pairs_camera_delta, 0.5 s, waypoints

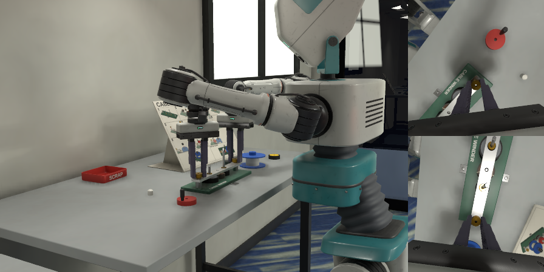R 116 84 1657, 2 99 15, -88 -6 46, 24. L -18 121 1437, 1 99 15, -95 6 -32, 24. Base. Camera 394, -2 -99 -15

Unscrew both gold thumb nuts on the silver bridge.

R: position x=+0 y=+0 z=+0 rotation rx=-1.1 ry=-58.9 rz=-9.1 grip=-24 | L: position x=+1 y=+0 z=-1 rotation rx=-1.1 ry=-59.8 rz=-9.2 grip=-24
